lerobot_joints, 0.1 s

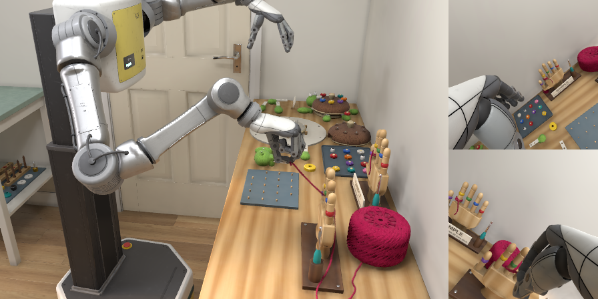R joints 22 44 -17 117 24 -72 35, 672 -331 249, 27 2 -96, 96 6 27, 0, tips 19 45 123, 20 57 124, 7 48 68, -11 47 60. L joints 85 54 -61 135 67 -99 95, 556 85 440, 0 0 -100, -100 0 0, 104, tips 9 10 133, 25 -112 135, 6 -113 135, -11 -113 131. Torso joints 816. Base. Camera 720 -1289 731, -20 88 -43, 98 22 0
{"right_j1.pos": 22.1, "right_j2.pos": 43.8, "right_j3.pos": -16.7, "right_j4.pos": 117.4, "right_j5.pos": 24.4, "right_j6.pos": -72.2, "right_j7.pos": 34.9, "right_grip.pos": 0, "right_thumb_x.pos": 18.7, "right_thumb_y.pos": 45.0, "right_thumb_z.pos": 123.2, "right_index_x.pos": 19.6, "right_index_y.pos": 56.6, "right_index_z.pos": 124.4, "right_middle_x.pos": 7.0, "right_middle_y.pos": 48.4, "right_middle_z.pos": 67.7, "right_ring_x.pos": -10.8, "right_ring_y.pos": 46.9, "right_ring_z.pos": 60.3, "left_j1.pos": 85.2, "left_j2.pos": 54.3, "left_j3.pos": -60.6, "left_j4.pos": 134.9, "left_j5.pos": 66.8, "left_j6.pos": -99.1, "left_j7.pos": 94.8, "left_grip.pos": 100, "left_thumb_x.pos": 8.8, "left_thumb_y.pos": 9.9, "left_thumb_z.pos": 133.1, "left_index_x.pos": 24.9, "left_index_y.pos": -112.4, "left_index_z.pos": 134.9, "left_middle_x.pos": 6.5, "left_middle_y.pos": -112.6, "left_middle_z.pos": 135.3, "left_ring_x.pos": -11.3, "left_ring_y.pos": -113.2, "left_ring_z.pos": 131.3, "t1.pos": 816.1, "forward.pos": 0.0, "left.pos": 0.0, "turn_left.pos": 0.0}

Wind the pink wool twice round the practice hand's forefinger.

{"right_j1.pos": 19.4, "right_j2.pos": 47.0, "right_j3.pos": -15.7, "right_j4.pos": 123.9, "right_j5.pos": 31.0, "right_j6.pos": -81.6, "right_j7.pos": 36.6, "right_grip.pos": 0, "right_thumb_x.pos": 19.7, "right_thumb_y.pos": 55.3, "right_thumb_z.pos": 118.8, "right_index_x.pos": 21.4, "right_index_y.pos": 46.8, "right_index_z.pos": 119.2, "right_middle_x.pos": 7.0, "right_middle_y.pos": 48.2, "right_middle_z.pos": 67.5, "right_ring_x.pos": -10.8, "right_ring_y.pos": 47.0, "right_ring_z.pos": 60.3, "left_j1.pos": 85.2, "left_j2.pos": 54.3, "left_j3.pos": -60.6, "left_j4.pos": 134.9, "left_j5.pos": 66.7, "left_j6.pos": -99.1, "left_j7.pos": 94.8, "left_grip.pos": 100, "left_thumb_x.pos": 8.8, "left_thumb_y.pos": 9.9, "left_thumb_z.pos": 133.1, "left_index_x.pos": 24.9, "left_index_y.pos": -112.4, "left_index_z.pos": 134.9, "left_middle_x.pos": 6.5, "left_middle_y.pos": -112.6, "left_middle_z.pos": 135.3, "left_ring_x.pos": -11.3, "left_ring_y.pos": -113.2, "left_ring_z.pos": 131.3, "t1.pos": 816.1, "forward.pos": 0.1, "left.pos": -0.1, "turn_left.pos": 0.0}
